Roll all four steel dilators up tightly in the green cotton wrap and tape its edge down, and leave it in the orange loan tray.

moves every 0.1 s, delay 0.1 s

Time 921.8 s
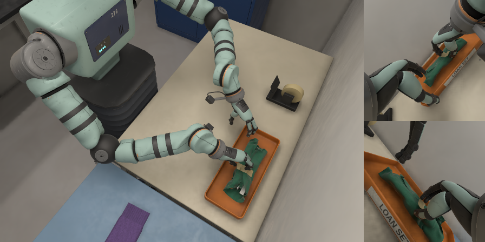C558 R552710336533594490590466473028t513519605i517559605m504560605e443682337 L553700367502599487426510567062t513498605i518423605m504423606e532661463

Rt500504500i500498500m500497500
Rt500506500i500496500m500495500
Rm500495500
Rt500505500i500496500m500495500
Rt500505500i500496500m500495500
R499498501t500505500i500496500m500495500
Rt500505500i500496500m500495500
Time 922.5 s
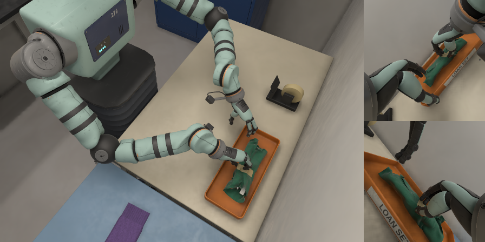C558 R552709336533594491590466473015t513526605i517554605m504553605e443682337 L553700367502599487426510567062t513498605i518423605m504423606e532661463

Rt500505500i500496500m500495500
Rt500505500i500495500m500495500
Rt500505500i500495500m500495500
R499498500t500506500i500495500m500495500
Rt500506500i500495500m500494500
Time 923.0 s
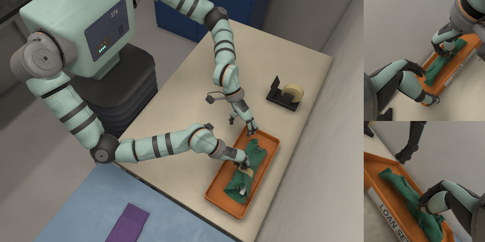C558 R552709336533594491590466473001t513533605i517547605m504546606e443682337 L553700367502599487426510567062t513498605i518423605m504423606e532661463

Rt500507499i500495500m500494499
Ri500494499m500493499
Ri500494498m500497498
Rt500511497m500495497
Rt501520493i499490496m500493496
